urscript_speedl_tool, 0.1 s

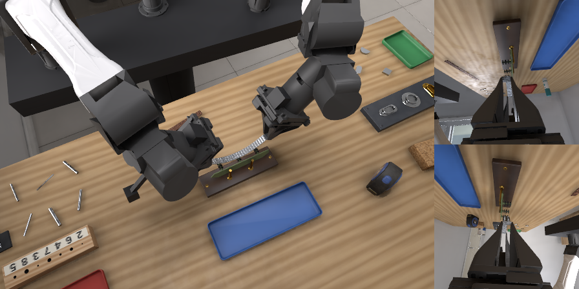R -28 544 227, 64 71 31, -44 0 90, 14. L 109 547 294, -54 79 -28, 44 -2 -90, 14. Camera 670, -1 90 44, 100 1 0

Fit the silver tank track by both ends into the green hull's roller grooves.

speedl(in_tool([0.000, -0.003, 0.003, 0.00, 0.00, 0.00]), a=5) # right
rq_move(216) # right
speedl(in_tool([0.001, 0.003, 0.004, 0.00, 0.00, 0.00]), a=5) # left
rq_move(216) # left
